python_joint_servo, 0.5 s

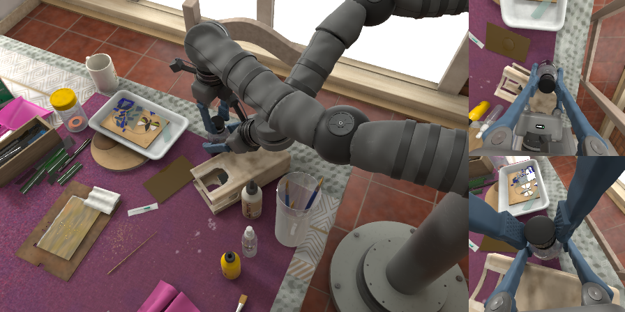R joints 85 -9 -123 61 -150 80 -92, 697 38 825, 66 -24 -71, -34 -94 0, 58. L joints 80 -1 -74 35 -145 111 159, 692 40 905, 0 0 -100, -33 -95 0, 35. Camera 437 629 1699, 19 -52 -83, -96 -29 -4
right.servo_j([1.477, -0.157, -2.150, 1.058, -2.627, 1.394, -1.598])
right.gripper.move(0.058)
left.servo_j([1.394, -0.023, -1.291, 0.604, -2.531, 1.932, 2.783])
left.gripper.move(0.035)

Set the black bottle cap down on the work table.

right.servo_j([1.476, -0.157, -2.150, 1.057, -2.626, 1.394, -1.599])
right.gripper.move(0.049)
left.servo_j([1.452, 0.050, -1.308, 0.635, -2.508, 1.994, 2.710])
left.gripper.move(0.025)
